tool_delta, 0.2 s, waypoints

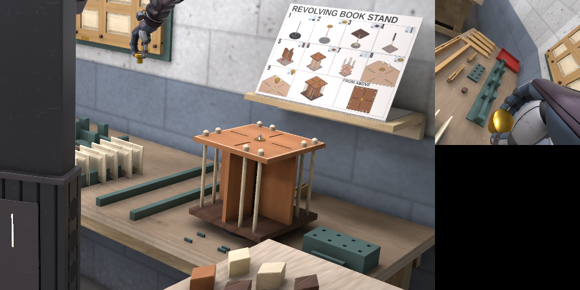R -232 305 2106, 0 100 0, -64 0 77, 30, tips 12 16 105, 20 59 105, 5 59 105, -9 36 47, -18 35 43. Base. Camera 696, 2 27 96, 100 -6 0

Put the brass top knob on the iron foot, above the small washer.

R500500499500500500485t502519496i499491498m501491497r500500500l500500500 B481461430
